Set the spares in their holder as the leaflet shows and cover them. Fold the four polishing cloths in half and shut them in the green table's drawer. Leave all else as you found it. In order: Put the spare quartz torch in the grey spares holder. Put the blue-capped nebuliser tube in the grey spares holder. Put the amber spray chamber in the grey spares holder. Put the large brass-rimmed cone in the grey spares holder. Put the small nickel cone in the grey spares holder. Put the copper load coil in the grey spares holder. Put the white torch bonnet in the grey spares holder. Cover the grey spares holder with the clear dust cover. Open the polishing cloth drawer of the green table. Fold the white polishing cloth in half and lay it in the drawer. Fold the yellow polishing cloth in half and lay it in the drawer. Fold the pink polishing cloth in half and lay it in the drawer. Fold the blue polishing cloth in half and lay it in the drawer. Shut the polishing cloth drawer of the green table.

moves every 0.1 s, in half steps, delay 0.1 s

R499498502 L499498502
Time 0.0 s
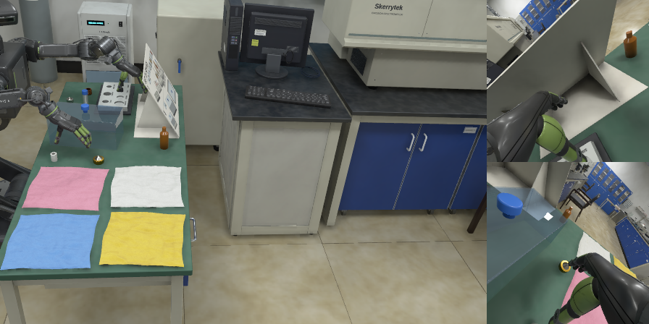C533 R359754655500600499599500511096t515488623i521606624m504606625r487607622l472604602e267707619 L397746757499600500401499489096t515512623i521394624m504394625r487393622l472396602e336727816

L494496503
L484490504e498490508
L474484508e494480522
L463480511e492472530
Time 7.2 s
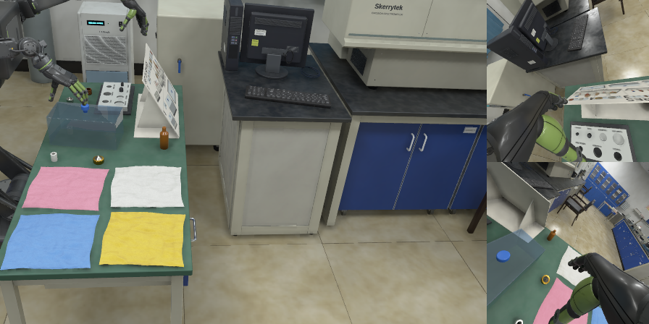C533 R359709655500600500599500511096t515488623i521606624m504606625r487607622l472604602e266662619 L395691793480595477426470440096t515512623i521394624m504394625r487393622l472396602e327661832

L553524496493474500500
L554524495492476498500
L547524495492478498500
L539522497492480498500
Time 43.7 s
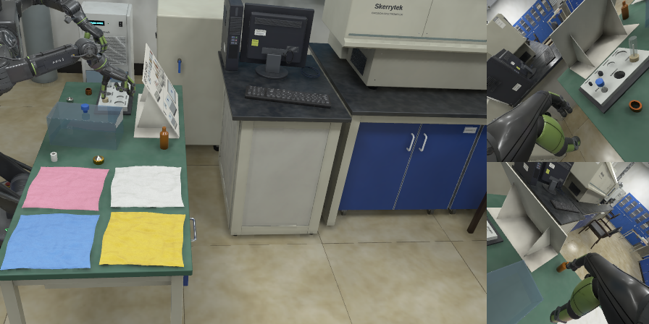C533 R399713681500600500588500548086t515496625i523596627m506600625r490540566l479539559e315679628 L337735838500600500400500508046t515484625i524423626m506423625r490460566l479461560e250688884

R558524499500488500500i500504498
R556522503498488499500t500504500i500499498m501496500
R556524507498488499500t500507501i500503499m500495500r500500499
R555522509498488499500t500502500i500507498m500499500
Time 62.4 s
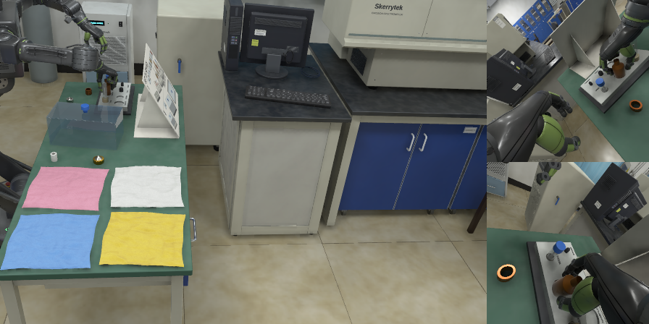C533 R362758785500600500563500577036t514520624i524571626m506570625r490543556l478541551e365687695 L337736838500600500400500508046t515484625i524423626m506423625r490460566l479461560e250688884

Rt501493500i500510500m500511500r500497504l500499503
Ri499504500m500504500r500499506l501499505
Rr500500504l501500503
Rr500500504l500501503
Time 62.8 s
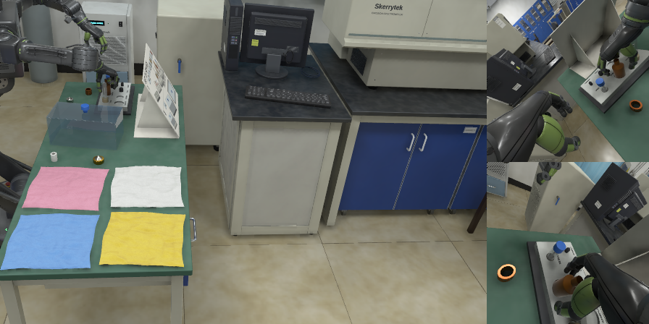C533 R362758785500600500563500577056t515511624i524583626m506583626r490541562l478540556e365687695 L337736838500600500400500508046t515484625i524423626m506423625r490460566l479461560e250688884

Rl500500502
Rr500500502
hold
Rr500500501l501499501
hold
R499494497
R499482497
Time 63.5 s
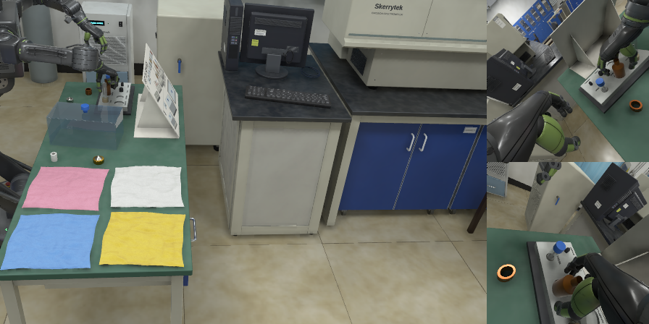C533 R362758785500600500563500577056t515511624i523583626m506582626r490540566l479539559e365687695 L337736838500600500400500508046t515484625i524423626m506423625r490460566l479461560e250688884

R498466499
R498450499
R499438497
R501428498e496450491
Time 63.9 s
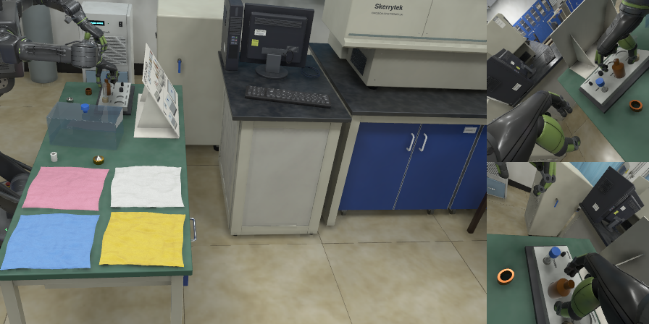C533 R362750785500600500563500577056t515511624i523583626m506582626r490540566l479539559e365683694 L337736838500600500400500508046t515484625i524423626m506423625r490460566l479461560e250688884

R503426490
R509432473500502500500
R516444454
R519456439500504500500
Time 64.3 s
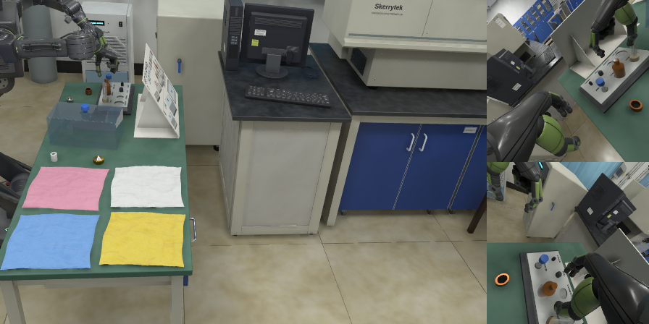C533 R363737783500600500564500577056t515511624i523583626m506582626r490540566l479539559e364674690 L337736838500600500400500508046t515484625i524423626m506423625r490460566l479461560e250688884

R520468430500506500500
R517476427500506500500e475490428
R517482424500504500500t500499500m500501500e470494425
R515486423500504500500e465500424
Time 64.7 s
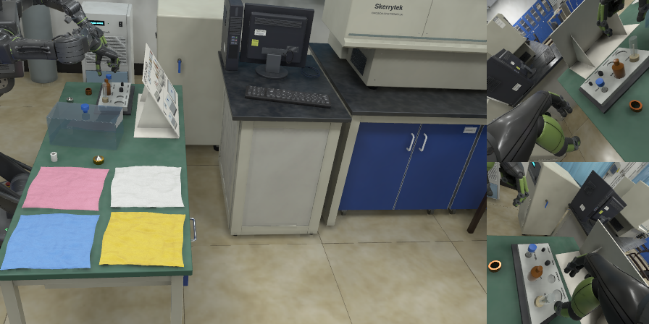C533 R368729767500600501567499574056t515511624i523583626m506582626r490540566l479539559e359671674 L337735838500600500400500508046t515484625i524423626m506423625r490460566l479461560e250688884

R511490421500506500500i500501500
R510488423500506500500
R513490422497506501500t500499500m500501500
R513490422497506501500
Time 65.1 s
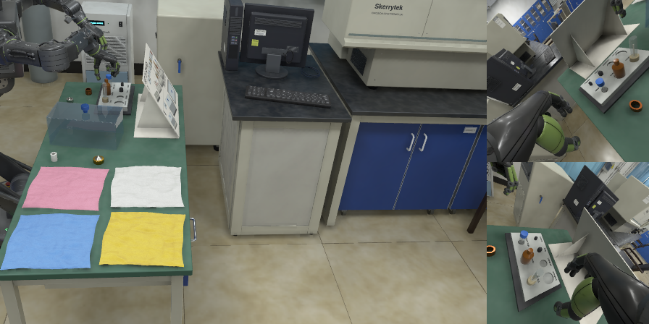C533 R371727750500600501570499572058t515510624i523584626m507583626r490540566l479539559e350672657 L337736838500600500400500508046t515484625i524423626m506423625r490460566l479461560e250688884

R510490423500506500500m500501500
R510492423500504500500t500499500
R510494423500504500500i500501500m500501500
R511494421500506500500
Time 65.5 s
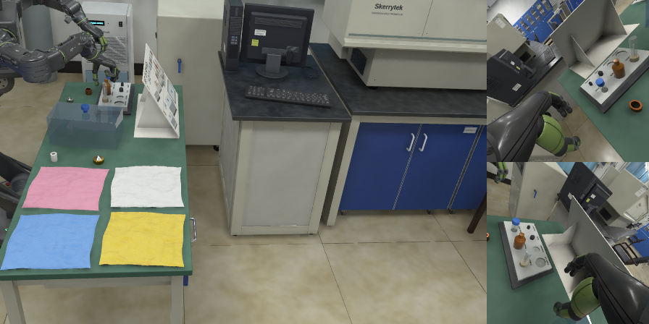C533 R373726735500600500572500569059t515510624i523584626m507584625r490540566l479539559e339677643 L337736838500600500400500508046t515484625i524423626m506423625r490460566l479461560e250688884

R510494423498506499500t500499500i500502500m500501500
R510494423498506499500
R509494422t500498500m500501500
R509496422500504500500t500499500
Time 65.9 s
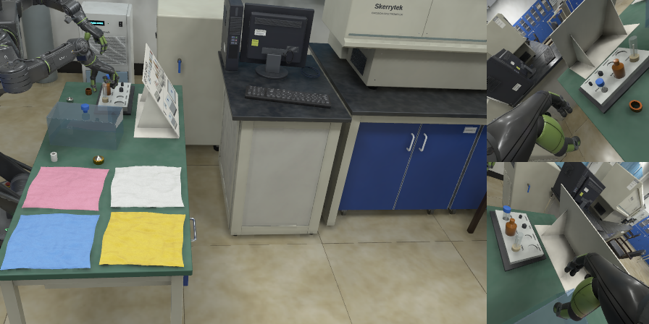C533 R376725716500600500575500566061t515509624i523586626m507585625r490540566l479539559e325682633 L337736838500600500400500508046t515484625i524423626m506423625r490460566l479461560e250688884

R506498422500506500500t500499500m500501500
R508498423500506500500
R508498423498506499500
R506502422497506501500e453528489
